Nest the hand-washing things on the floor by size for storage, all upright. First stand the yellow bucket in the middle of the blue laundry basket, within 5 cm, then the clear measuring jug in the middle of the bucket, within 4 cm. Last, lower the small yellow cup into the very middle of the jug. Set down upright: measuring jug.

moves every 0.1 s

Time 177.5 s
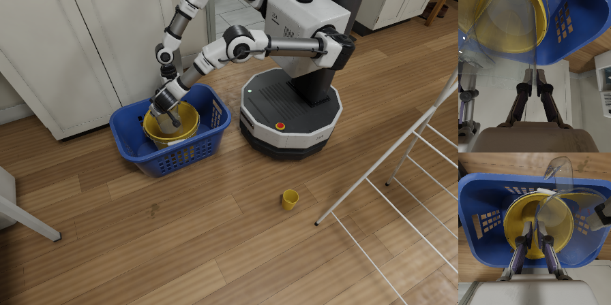C553 R440704476508598481416496445004e483596518 L419704458454577544434504425006e508619452

hold
hold
hold
hold
L501499500501499500523
hold
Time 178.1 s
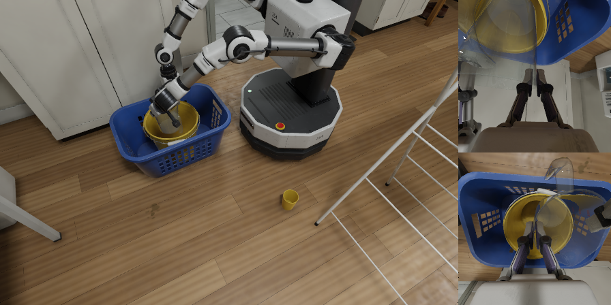C553 R439704476508598482417496444003e483596518 L418704458454577545434504425007e508619452

hold
L502499500500500500500
hold
hold
L503496499
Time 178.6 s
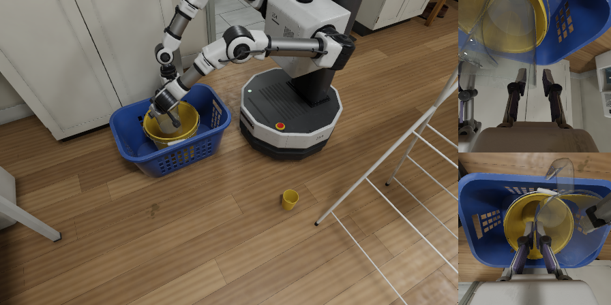C553 R439704476508598481416496446003e483596518 L419704458454576545434504425030e508619451

L506490495
L511481490
L516474486
R500498504500501501500 L518470484
R498498511500504501500 L518470484
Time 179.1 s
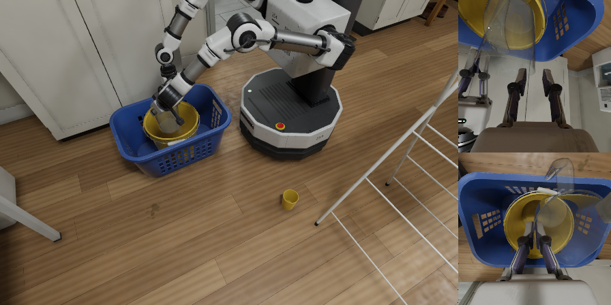C553 R439704476508598482416496446003e483596518 L424694452453576545434504425030e511608450

R495498520500508501500 L515475486
R492499529500511500500 L512481490
R491499534500513500500 L508489495
R492499535500513500500 L504494498
R493498529500511501500
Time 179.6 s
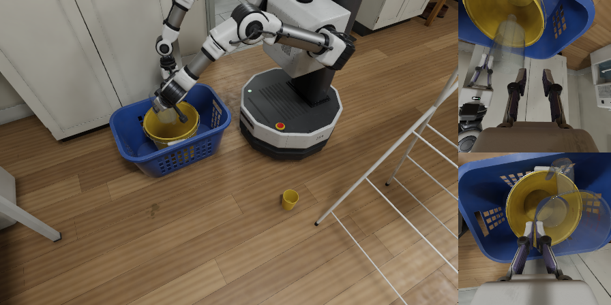C553 R435704492504598480407496464003e479591527 L429686448453576545434504425030e515600448

R495498521500508501500
R497499513501505500500
hold
hold
L501499500
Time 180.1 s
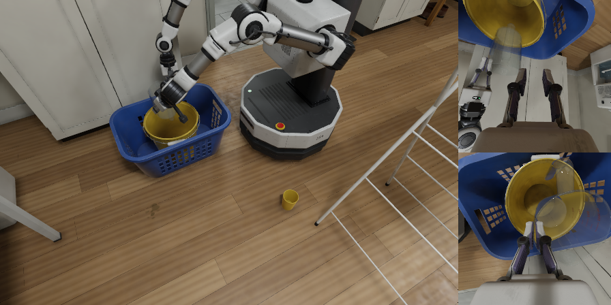C553 R434704496503598481405497470003e477589531 L429686448454576545434504425030e515600448

hold
R501500500
R500509500
R500520500
R500534500499500501500
R501544500
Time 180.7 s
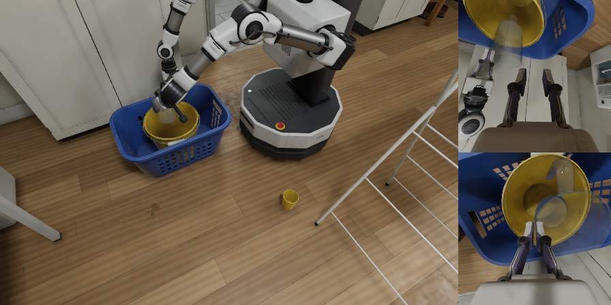C553 R434712496503598480405497470003e474595529 L429686448454576545434504425030e515600448

R501551500
R501553500
R501554500
R501554500
R501554500
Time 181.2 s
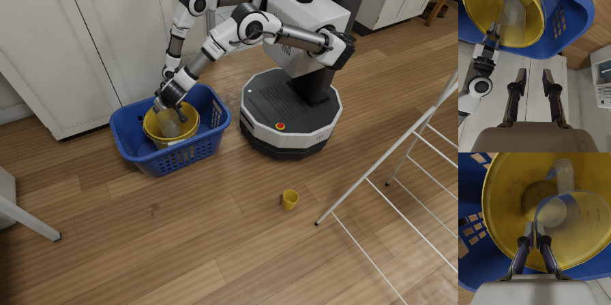C553 R434742496503598480405497470003e466617526 L429686448454576545434504425030e515600448

R500554500
R500554500
R500553500
R501547500
R501538500
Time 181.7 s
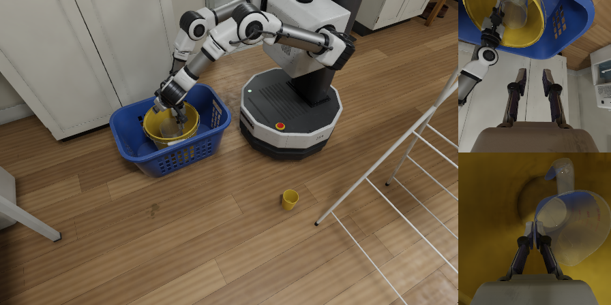C553 R434768496503598480405497470003e463643527 L429686448454576545434504425030e515600448

R500528500
R500520500
R500515500
R500511501
R500507501
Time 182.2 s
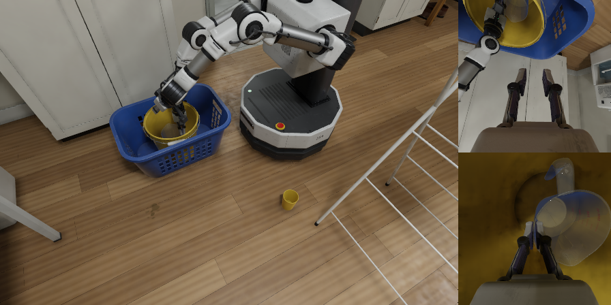C553 R434778496502598480405496470003e463654528 L429686448454576545434504425030e515600448

hold
R501501500
hold
hold
R501501500500500501514
hold
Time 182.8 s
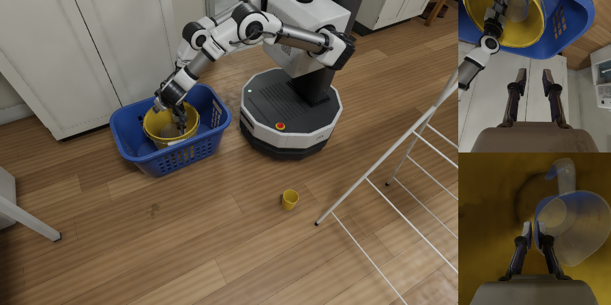C553 R434778496502598480405496470020e463655528 L429687448454576545434504425030e515600447

hold
R500498500500500500500
R500493500 L506502499500499500500
R500483501 L515508496500497500500
R501469500 L527514493500495500500
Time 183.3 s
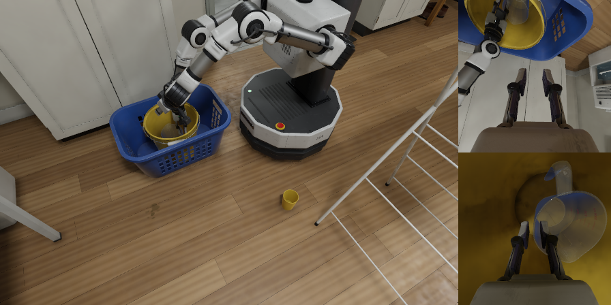C553 R434774496502598480405495470020e463652528 L433689447452576544436504423030e516599447

R501456500 L539520490499493501500
R500448500 L547525489499491501500
R500444501 L551528488500490501500
R501442501 L552529487500490500500
R502442500 L551529487499491500500
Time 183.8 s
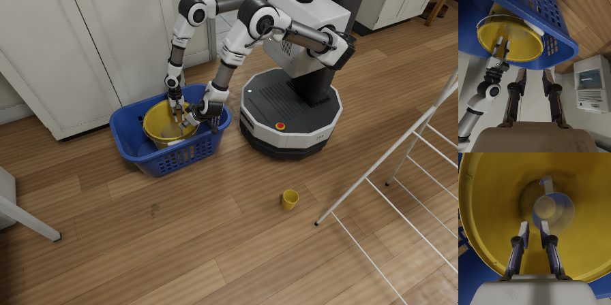C553 R434748496501598480405495470020e464627526 L456702440445575535449503414030e521593441

R500444498500501499500 L551528488499491500500
R497446493500502499500 L552529488499490500500
R494453489500506499500 L551529487499490500500
R491460484499512498500 L551530487500491500500
R489467480498517497500 L551530487500491501506
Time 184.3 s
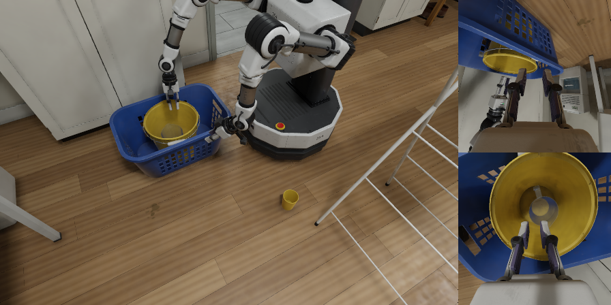C553 R431724491500598478402496482020e470607526 L482717434439575525464502407030e526597426

R488472478498519498500 L550529487499490501500
R487473477498520498500 L550529487499490500507
R486473476497520498500 L551529487499490500500
R486473475497519498500 L550529486499490501506
R486473474497519499500 L551530486499490501500
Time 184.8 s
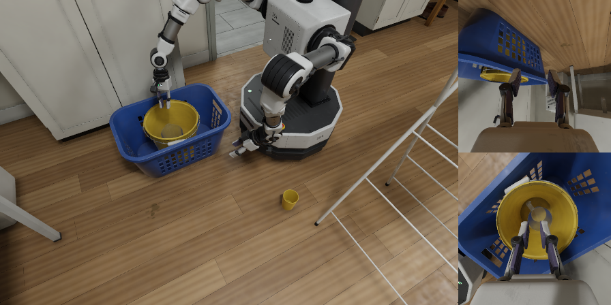C553 R424711478496597476401500516020e474603523 L508732428434574514480501402048e537613403

R485472474498519499507 L551530486500490501506
R485472474498519498500 L551529487500490501500
R485472475497519498511 L551529487499490501506
R486474477497518499500 L551529487499490500500
R488479481498515499500 L550529487500490500506
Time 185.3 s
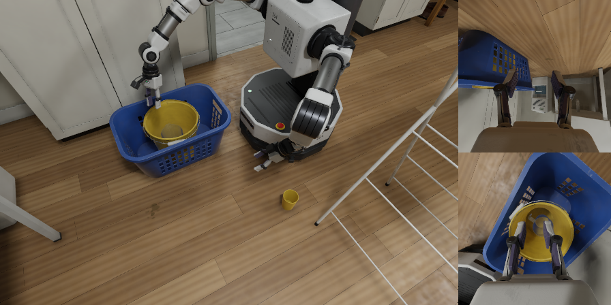C553 R417697466490596475412503547032e476604520 L534747421432573502497500400064e558636385

R492485486498511499500 L550529487500490500500
R495491492498507500500 L551529487499490501506
R498494497499503500500 L552528487499490501500
L551528487499490500507
L550529487500490500500
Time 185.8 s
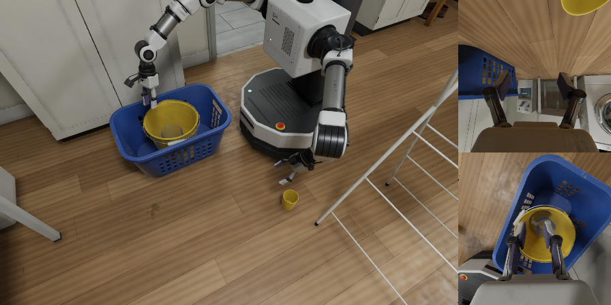C553 R415694463489596475416505554032e476605519 L560762414431572490514500401081e576656380

L550529487500490500506
L550528487499490500500
L550528487499490500508
L547527488499490501500
L540523490500491500500
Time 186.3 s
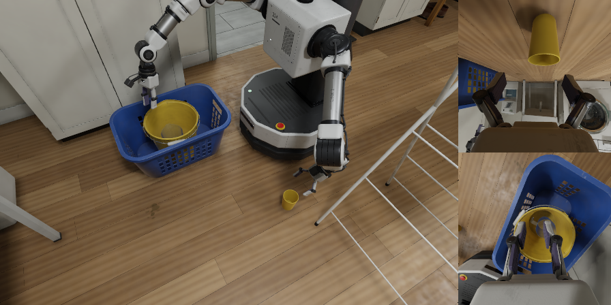C553 R415694463489596474416504554032e476605519 L585776408432571479530500405096e584676385

L529517493499494500500
L517510495499496500500
L508505498
hold
hold
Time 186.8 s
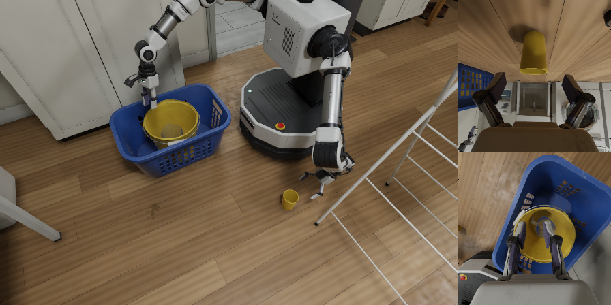C553 R415694463489596474416504554032e476605519 L591780406433570475535500406096e586684388

R501499500
hold
hold
L499499500
hold
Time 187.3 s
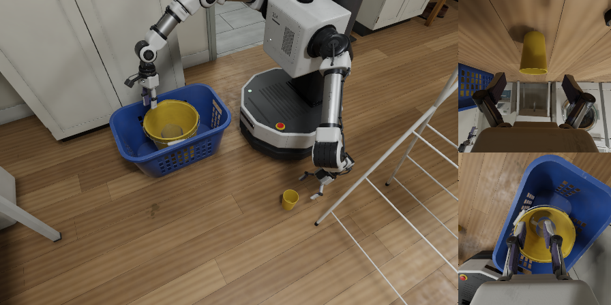C553 R415694462489596474416504554032e476605519 L591780406434570475535500406096e585684388

hold
hold
L494506499
L488513497
L482520495
L480522494
